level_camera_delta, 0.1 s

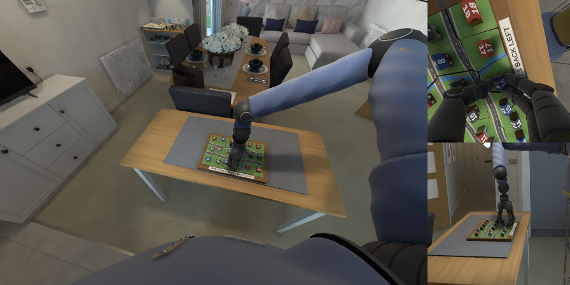R 125 717 432, 1 100 -3, -61 -2 -79, 15, tips 0 -19 177, 15 20 178, -15 17 177. Base. Camera 767, 0 77 64, 100 0 0

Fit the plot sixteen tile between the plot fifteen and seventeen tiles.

R500499500500500500503t500498500i500502500m500502500 B500500500
